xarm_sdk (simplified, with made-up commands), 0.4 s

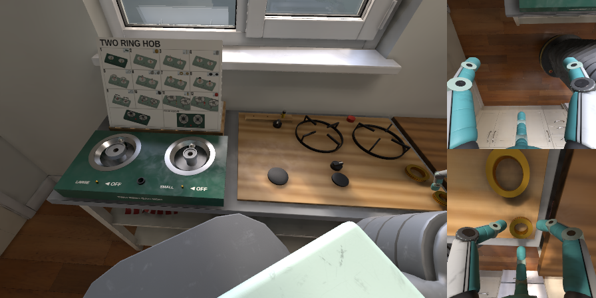R 55 -758 51, 0 0 -100, -83 -56 0, 58, tips 0 -37 146, 32 19 147, -32 18 146. L 419 368 286, 0 0 -100, 0 -100 0, 142, tips 0 82 147, 71 -41 147, -71 -41 147. Base. Head -25 49. Camera 93 -35 560, 60 -28 -75, -43 -90 0
right.set_servo_cartesian([55.1, -758.1, 51.2, 180.0, 0.1, -55.8])
right.set_gripper_position(347)
right.move_thumb(0.0, -36.9, 146.2)
right.move_index(32.0, 18.5, 146.7)
right.move_middle(-32.4, 18.2, 146.1)
left.set_servo_cartesian([418.7, 368.3, 286.4, -180.0, 0.1, 0.0])
left.set_gripper_position(850)
left.move_thumb(0.0, 82.0, 146.6)
left.move_index(71.1, -41.0, 146.5)
left.move_middle(-71.1, -41.0, 146.5)
base.move(0.0, 0.0, 0.0)
head.move(-25.4, 48.6)

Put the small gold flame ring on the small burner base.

right.set_servo_cartesian([53.4, -757.7, 31.2, 179.9, 0.0, -55.8])
right.set_gripper_position(348)
right.move_thumb(0.0, -36.8, 146.1)
right.move_index(32.1, 18.5, 146.2)
right.move_middle(-32.2, 17.9, 146.1)
left.set_servo_cartesian([418.7, 368.2, 286.4, -180.0, 0.1, 0.0])
base.move(-0.1, -0.1, 0.0)
